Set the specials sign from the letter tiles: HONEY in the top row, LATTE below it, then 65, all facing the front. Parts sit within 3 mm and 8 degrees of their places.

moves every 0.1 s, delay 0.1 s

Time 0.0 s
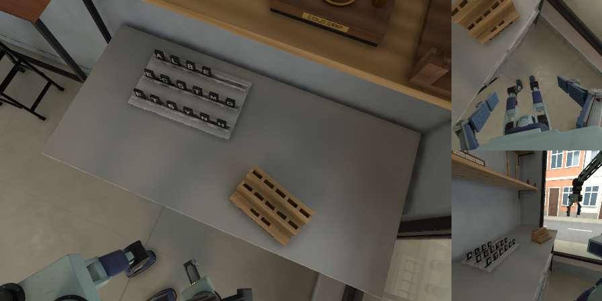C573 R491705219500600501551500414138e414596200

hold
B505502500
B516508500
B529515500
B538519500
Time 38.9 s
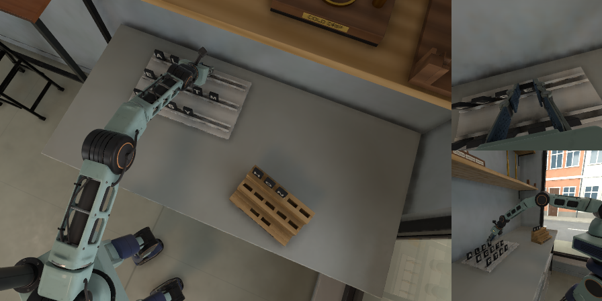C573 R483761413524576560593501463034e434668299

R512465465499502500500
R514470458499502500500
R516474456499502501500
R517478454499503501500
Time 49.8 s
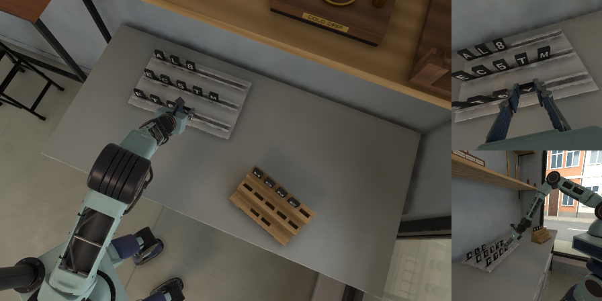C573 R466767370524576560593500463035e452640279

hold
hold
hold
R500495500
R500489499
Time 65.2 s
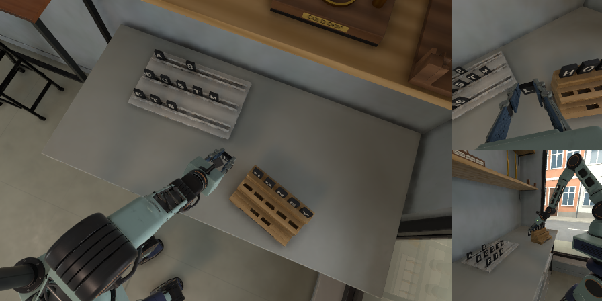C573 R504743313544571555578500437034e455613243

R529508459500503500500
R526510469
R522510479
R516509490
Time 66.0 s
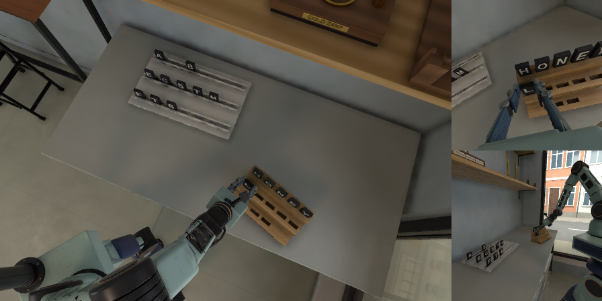C573 R521749293546571553576500435034e467618230

hold
hold
R500500500
hold
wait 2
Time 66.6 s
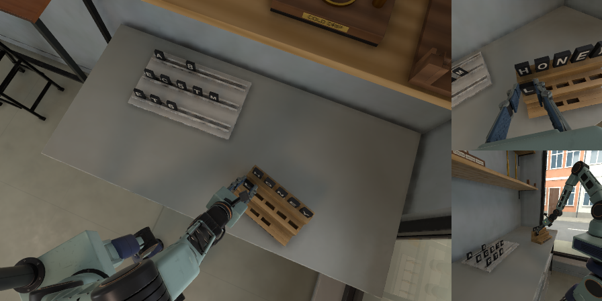C573 R521749293546571553576500435034e468618229

R500501499
hold
R500503498
R500504499
R501505500
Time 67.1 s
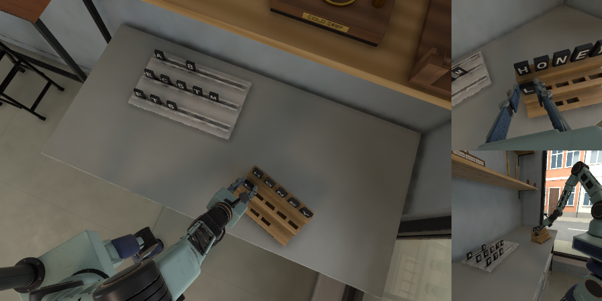C573 R521750293546571553576500435034e469619229

R501505500
R500506500
R499506500
R500506500
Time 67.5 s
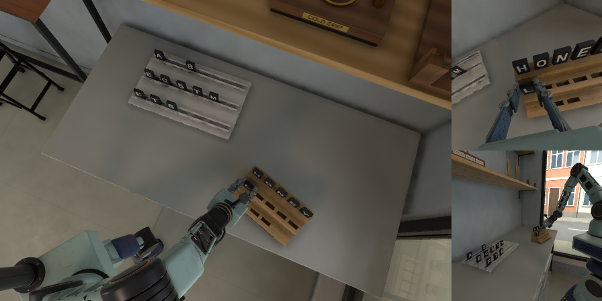C573 R521753293546571553576500435034e470621229

R500505500
R500504500
R500503500
hold
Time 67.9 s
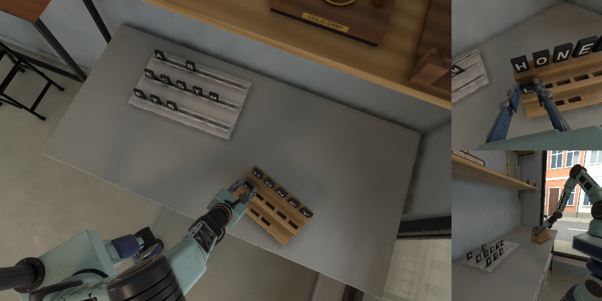C573 R521755293546571553576500435034e472622230

hold
R500500500500500500510
R500500500500500500504
hold
hold
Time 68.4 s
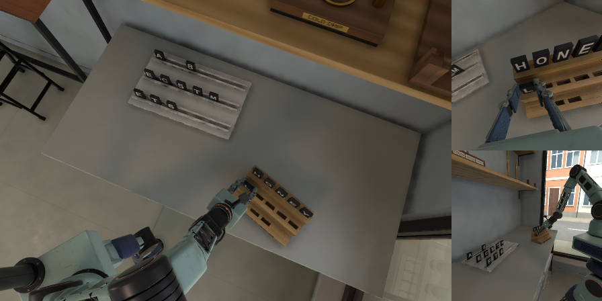C573 R521755293546571553576500434039e472622230

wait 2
R497496497
R494491494
R489487495
R485486500500499500515
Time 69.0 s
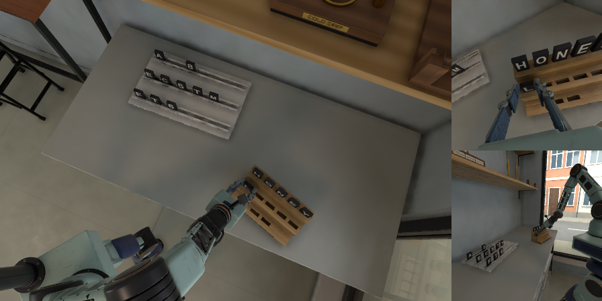C573 R520753291546571553576500435039e470621229

R479488513
R474492527500499500500
R470495539501498500500
R469497544501497500500
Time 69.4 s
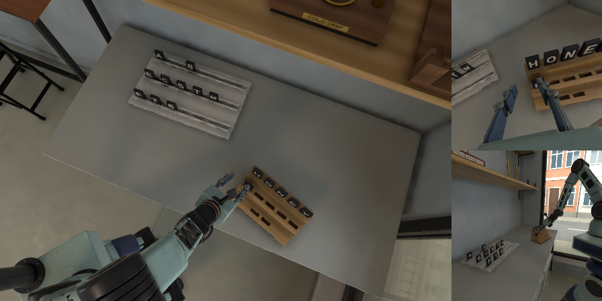C573 R511748297545571553576500435054e463616233

R469499546500497500500
R469500547500497500500
R471501548501496500500
R472501548501496499500
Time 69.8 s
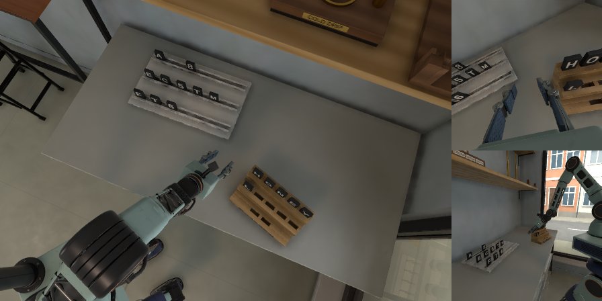C573 R498747317543571556579500439054e457616247

R472502548501496499500
R471503549501496499500
R472503548501496500500
R472503548501496500500
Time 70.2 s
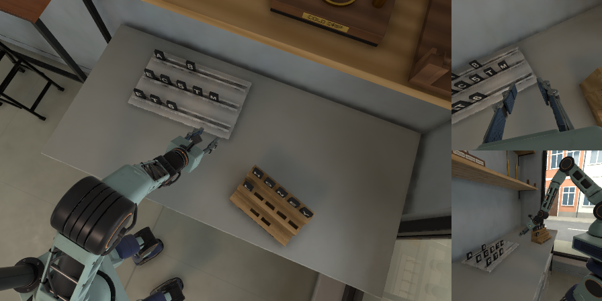C573 R485748338540570559582500443054e450620261

R473503548501496499500
R473504549501496499500
R472504549501496500500
R473504549501496500500
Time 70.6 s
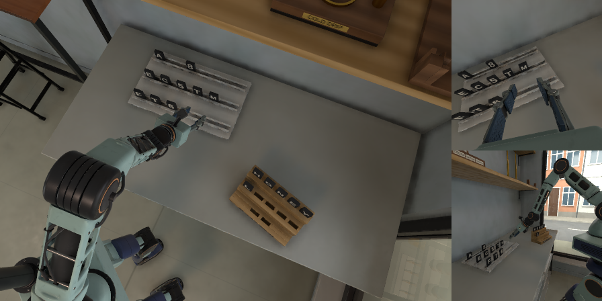C573 R474750359537569562586500448054e442625273

R473504549501495499500
R474505548501496499500
R474505548501496499500e477522524
R474506549501496500500e474524523
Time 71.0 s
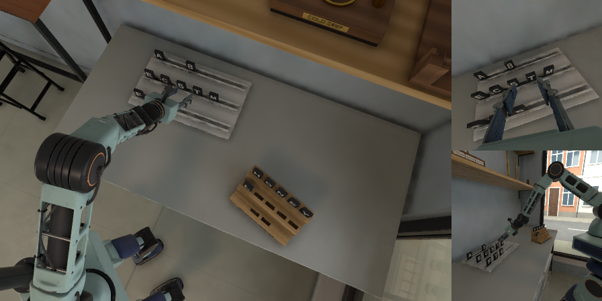C573 R462752381534568565589500454054e431633284

R475506549501497500500e468528523
R476506547501497499500e462530522
R480505538e464527517
R485504528500498499500e466525513
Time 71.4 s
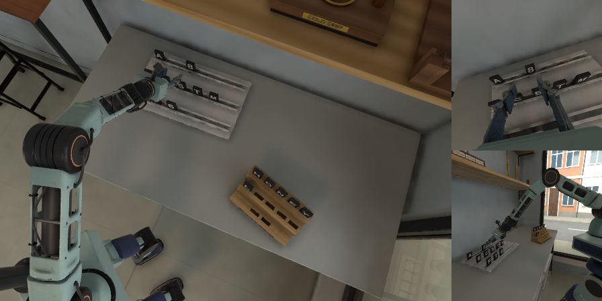C573 R451755402530567567591501459054e417645294

R490504524e460528510
R490503526501499500500e450538509
R485502533502499500500e449553508
R481502538501499499500
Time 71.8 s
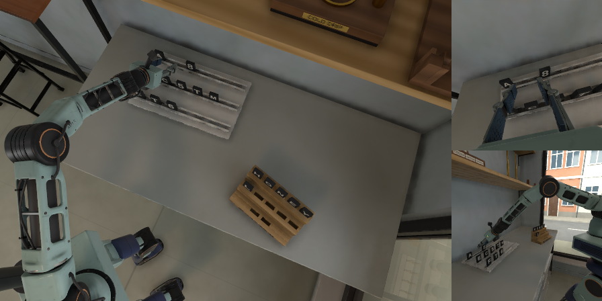C573 R445756414528567568592501461054e398658299

R480504537501499499500
R483506532
R488506524
R493506515
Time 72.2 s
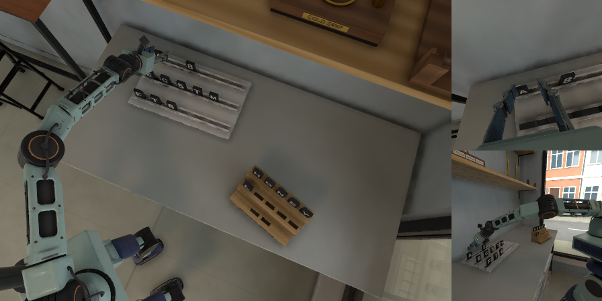C573 R436758429527567569593500463054e389683302

R498504507
R501503502501499500500
hold
hold
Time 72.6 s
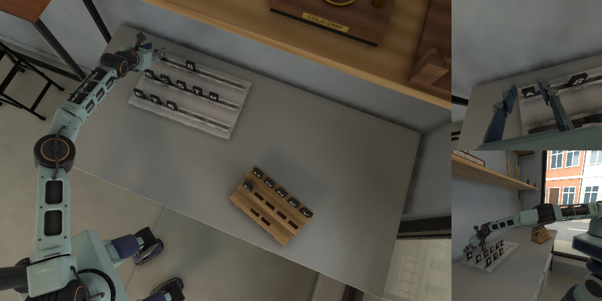C573 R433761433527567569593500463054e392690302

hold
R500504500
R499508500
R499513500500499500500
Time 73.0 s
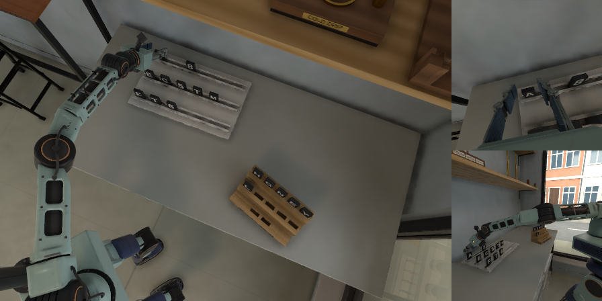C573 R434761433527567569593500464054e392690303

R499514500
R500512500
R500507500
R501503500
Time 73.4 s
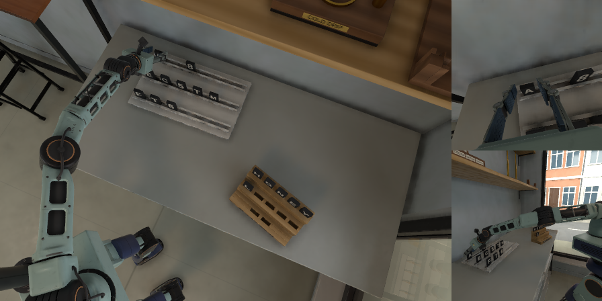C573 R433767433526567570593500464054e393693303

hold
hold
R500500500500500500472
hold
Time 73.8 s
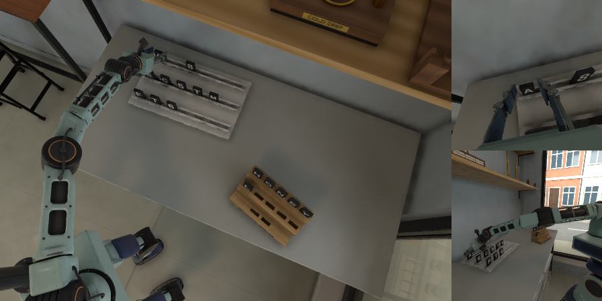C573 R433767433526567570593500464054e394694303

hold
hold
hold
hold
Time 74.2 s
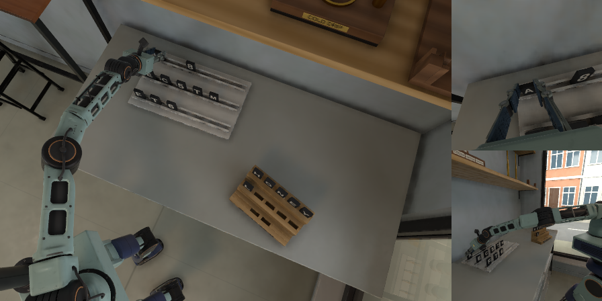C573 R433767433526567570593500464035e394694303

hold
hold
R500494500
R500487499
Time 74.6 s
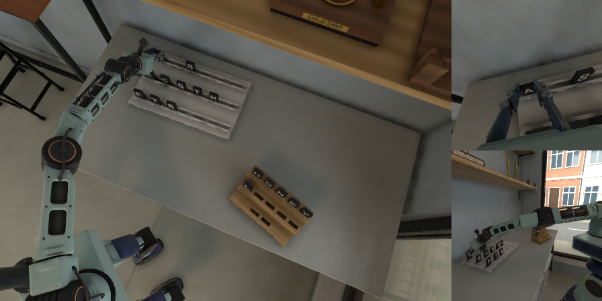C573 R433767433526567570593500464034e394694303

R502477494
R506469487500501500500
R511467475e482447493
R516471464499502500500
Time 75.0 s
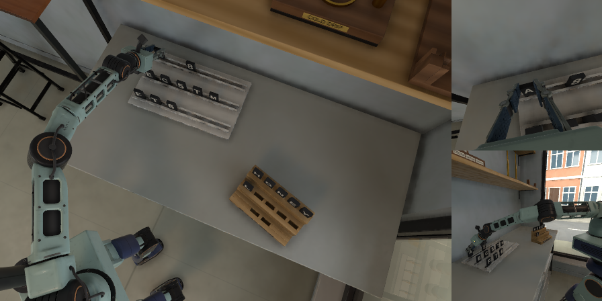C573 R435758430527566570593501464034e390683302

R517479460499502500500
R518486461499502500500
R518493463498502500500
R514494469498502501500
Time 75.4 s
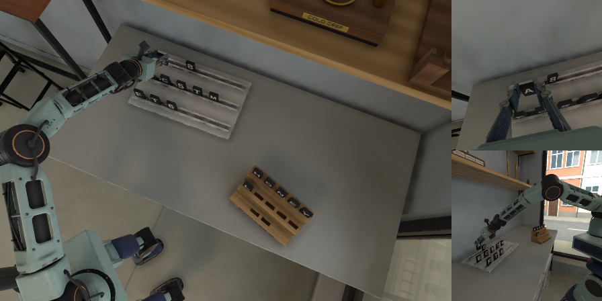C573 R442748415529565570592500462034e392655297

R510494475499501501500
R510494478500501500500
R512494478500501500500
R517493468500502501500
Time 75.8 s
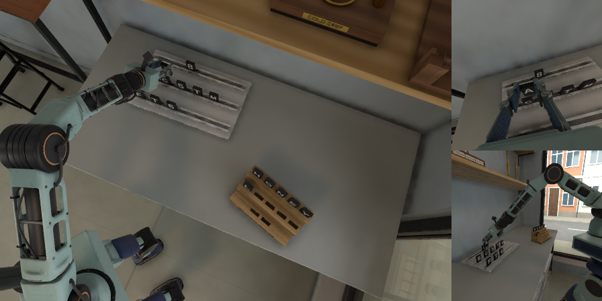C573 R447745403531566568591500459034e411640292

R522492457500503501500
R524492452500503500500
R524494453499503500500
R525495452499504500500
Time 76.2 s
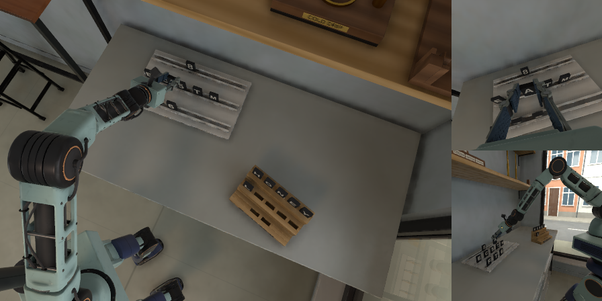C573 R455742386533566567590500456034e424629283

R527495451500504500500
R527497451500504500500
R526498452500504501500
R526499452499504501500
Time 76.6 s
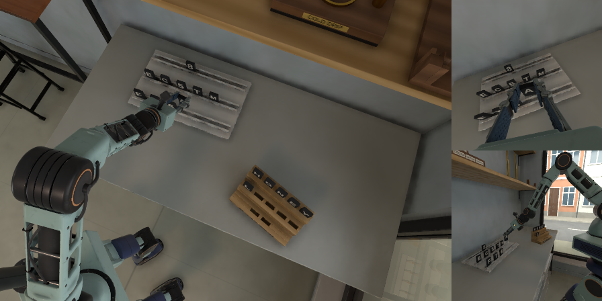C573 R466740365537566566587500451034e434620272

R528499452499504500500
R528499452500504500500
R528500452500504500500
R527500453500504500500e517493474
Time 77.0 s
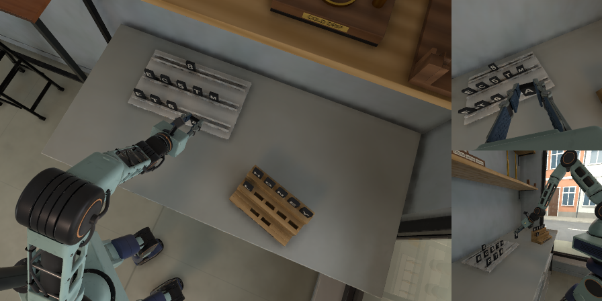C573 R477739344540566563585500447034e441615260

R528501454500504500500e517494474
R528502454500504500500e516495475
R529502454499504500500e515496475
R529503455499504500500
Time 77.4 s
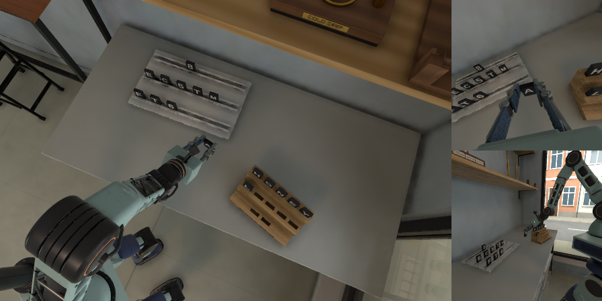C573 R489739324544566561581500442034e448612249

R530504455500503500500
R531504456500503500500
R532505457500503500500
R534507459500503500500
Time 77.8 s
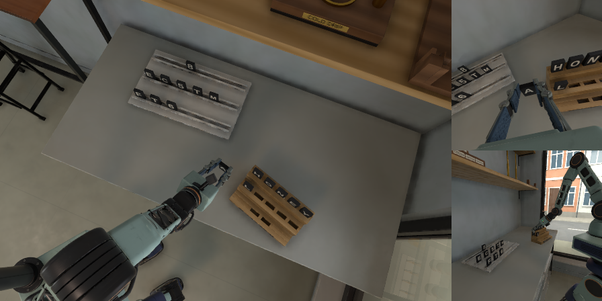C573 R502741304547566559579500438034e455611238

R536508461500503500500
R537509466
R537511473500502500500
R535512486
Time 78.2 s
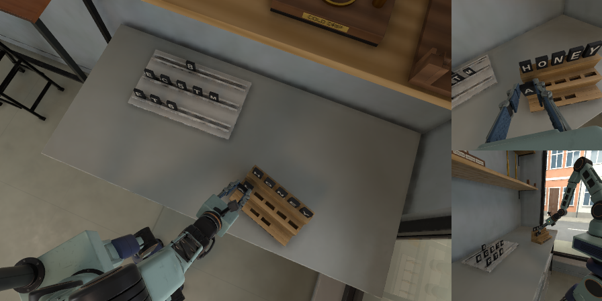C573 R517744287548566557576500435034e464614227

R528511497
R518508503
R510505505
R504503504
